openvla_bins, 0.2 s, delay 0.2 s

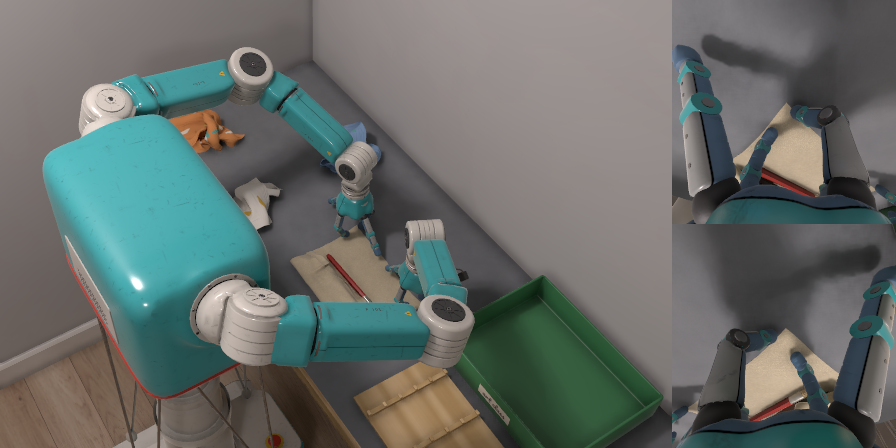R 167 162 1806, -3 64 77, -83 42 -37, 26, tips 0 -19 123, 96 0 109, 0 20 122, -93 0 111. L 41 11 1932, -1 66 75, 83 -42 37, 25, tips 0 19 123, 94 0 111, 0 -19 123, -93 0 111. Base. Camera 1484, 2 -65 -76

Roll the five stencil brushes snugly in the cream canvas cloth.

127 128 128 128 128 128 42 128 130 129 128 128 128 128 128 128 128 128 128 127 128 128 128 128 128 35 128 125 128 128 128 128 128 124 127 128 128 128 128 128 128
